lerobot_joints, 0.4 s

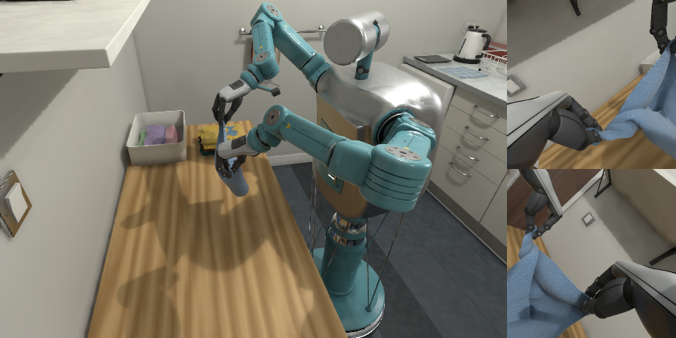R joints 147 37 -120 132 58 -59 85, 484 -100 339, 35 -4 -94, 88 36 32, 0, tips 17 39 125, 21 53 126, 3 46 126. L joints 119 49 -101 124 65 -57 78, 500 107 286, 7 -26 -96, -97 20 -13, 0, tips 14 -42 124, 22 -49 125, 4 -47 126. Torso joints 278. Base. Camera 613 806 772, -21 -80 -56, -97 25 0
{"right_j1.pos": 146.5, "right_j2.pos": 37.0, "right_j3.pos": -119.6, "right_j4.pos": 132.3, "right_j5.pos": 58.4, "right_j6.pos": -59.3, "right_j7.pos": 84.8, "right_grip.pos": 0, "right_thumb_x.pos": 17.3, "right_thumb_y.pos": 39.2, "right_thumb_z.pos": 125.3, "right_index_x.pos": 21.3, "right_index_y.pos": 52.7, "right_index_z.pos": 126.1, "right_middle_x.pos": 3.3, "right_middle_y.pos": 46.3, "right_middle_z.pos": 125.5, "left_j1.pos": 119.1, "left_j2.pos": 49.4, "left_j3.pos": -101.1, "left_j4.pos": 124.1, "left_j5.pos": 65.4, "left_j6.pos": -57.1, "left_j7.pos": 78.3, "left_grip.pos": 0, "left_thumb_x.pos": 14.0, "left_thumb_y.pos": -41.9, "left_thumb_z.pos": 123.9, "left_index_x.pos": 21.7, "left_index_y.pos": -49.5, "left_index_z.pos": 125.3, "left_middle_x.pos": 3.8, "left_middle_y.pos": -47.3, "left_middle_z.pos": 125.9, "t1.pos": 277.8, "forward.pos": 0.0, "left.pos": 0.0, "turn_left.pos": 0.0}

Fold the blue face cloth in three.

{"right_j1.pos": 147.4, "right_j2.pos": 37.7, "right_j3.pos": -119.3, "right_j4.pos": 134.8, "right_j5.pos": 53.3, "right_j6.pos": -57.1, "right_j7.pos": 78.1, "right_grip.pos": 0, "right_thumb_x.pos": 21.3, "right_thumb_y.pos": 82.0, "right_thumb_z.pos": 101.0, "right_index_x.pos": 18.3, "right_index_y.pos": 23.9, "right_index_z.pos": 110.3, "right_middle_x.pos": 6.0, "right_middle_y.pos": 32.7, "right_middle_z.pos": 116.6, "left_j1.pos": 112.6, "left_j2.pos": 52.4, "left_j3.pos": -100.9, "left_j4.pos": 119.4, "left_j5.pos": 71.5, "left_j6.pos": -44.8, "left_j7.pos": 70.6, "left_grip.pos": 0, "left_thumb_x.pos": 20.7, "left_thumb_y.pos": -80.3, "left_thumb_z.pos": 100.6, "left_index_x.pos": 17.6, "left_index_y.pos": -21.9, "left_index_z.pos": 109.4, "left_middle_x.pos": 5.5, "left_middle_y.pos": -33.1, "left_middle_z.pos": 116.7, "t1.pos": 278.3, "forward.pos": 0.0, "left.pos": -0.2, "turn_left.pos": 0.0}
